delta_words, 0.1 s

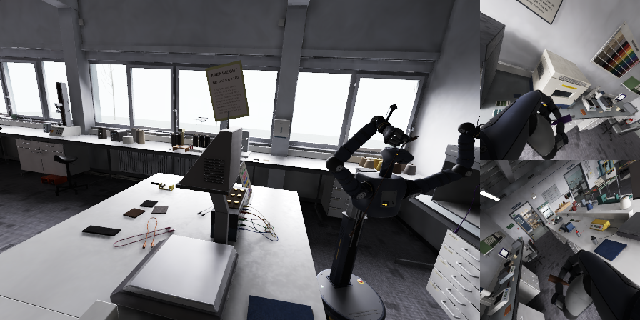R 782 89 891, 59 38 -71, -79 10 -60, 2, tips 18 34 106, 19 57 108, 6 44 64, -10 43 56, -22 42 51. L 1458 89 1047, -26 38 -89, -96 -10 24, 1, tips 17 -35 106, 19 -56 108, 6 -45 62, -10 -43 56, -22 -42 51. Base. Camera 761, 2 25 97, 100 -7 0

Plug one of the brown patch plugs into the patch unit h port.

R up 1 away 2 tipaway 0 close 2t500503499i501495498m500500500r500500500l500500500 L up 1 away 2 tipaway 0 close 1t501492497i502508495m500500500r500500500l501501500 B512500497
